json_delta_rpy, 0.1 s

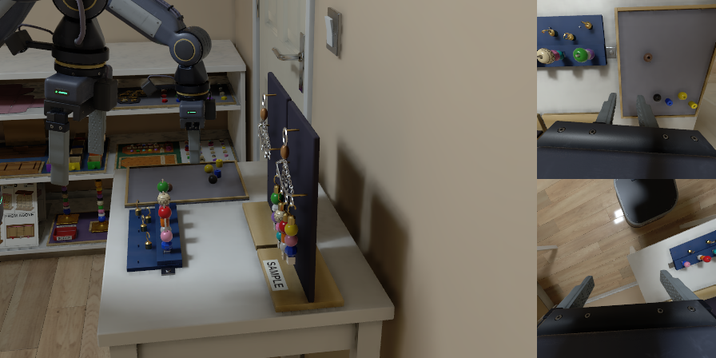R 377 -312 268, -11 2 -99, 30 95 -2, 110. L 554 139 101, 0 0 -100, 11 99 0, 33. Base. Camera 486 -1196 594, 15 91 -38, 99 -16 0

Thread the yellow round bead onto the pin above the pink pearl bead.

{"left": {"position": {"x": 5.6, "y": 22.1, "z": -3.3}}}
